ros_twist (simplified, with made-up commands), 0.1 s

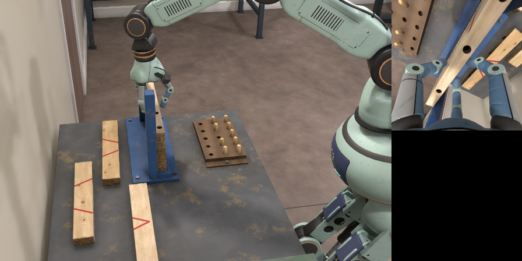R 588 -111 156, -9 1 -100, 98 17 -8, 44, tips 0 -30 147, 26 15 147, -26 15 147. Base. Camera 488 1095 876, -2 -83 -56, -100 2 1

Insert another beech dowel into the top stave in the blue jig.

twist: {linear: {x: -0.033, y: 0.001, z: 0.090}, angular: {x: 0.04, y: -0.01, z: 0.09}}
gripper: {position: 0.044}
thumb: {thumb_x: 0.000, thumb_y: 0.000, thumb_z: 0.000}
index: {index_x: 0.000, index_y: 0.000, index_z: 0.000}
middle: {middle_x: 0.000, middle_y: 0.000, middle_z: 0.000}
cmd_vel: {linear: {x: 0.000, y: 0.000}, angular: {z: 0.00}}
